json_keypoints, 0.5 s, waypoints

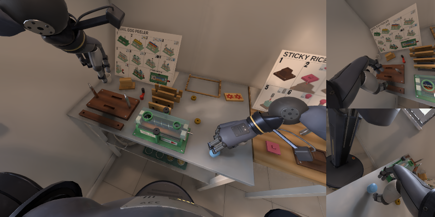R 307 -194 93, 2 0 -100, -26 96 -1, 48, tips 15 16 124, 24 78 125, 7 78 126, -10 40 66, -21 39 59. L 426 229 304, 1 0 -100, -94 -34 -1, 34, tips 15 -22 125, 24 -71 126, 6 -71 125, -10 -40 66, -21 -39 59. Base. Head 6 52. Camera 124 8 542, 61 7 -79, 11 -99 0
{"right": {"points": [305.4, -194.2, 213.3, 316.1, -227.1, 93.5, 298.3, -161.8, 93.1], "thumb": [14.9, 15.7, 124.2], "index": [23.7, 78.5, 125.5], "middle": [6.6, 78.3, 125.5], "ring": [-9.8, 40.2, 65.8], "little": [-21.0, 39.0, 59.5]}, "left": {"points": [424.7, 229.0, 423.7, 400.6, 219.9, 303.5, 450.9, 238.2, 304.0], "thumb": [14.8, -22.3, 124.7], "index": [23.7, -70.9, 125.6], "middle": [6.0, -70.8, 125.3], "ring": [-9.9, -39.9, 66.1], "little": [-21.4, -38.9, 59.5]}, "base": [0.0, 0.0, 0.000], "head": [0.109, 0.913]}

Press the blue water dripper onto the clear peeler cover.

{"right": {"points": [305.8, -194.0, 213.5, 316.6, -227.1, 93.7, 298.7, -161.5, 93.3], "thumb": [15.0, 15.4, 124.2], "index": [23.7, 78.6, 125.5], "ring": [-9.9, 40.3, 65.8], "little": [-20.7, 38.9, 59.4]}, "left": {"points": [423.9, 242.3, 422.9, 402.6, 227.1, 302.8, 446.2, 257.8, 303.0], "thumb": [15.1, -22.5, 124.7], "index": [24.3, -71.0, 125.5], "middle": [5.9, -71.3, 125.3], "ring": [-10.0, -39.9, 65.7], "little": [-20.9, -39.0, 59.3]}, "base": [-0.1, 0.0, 0.000]}
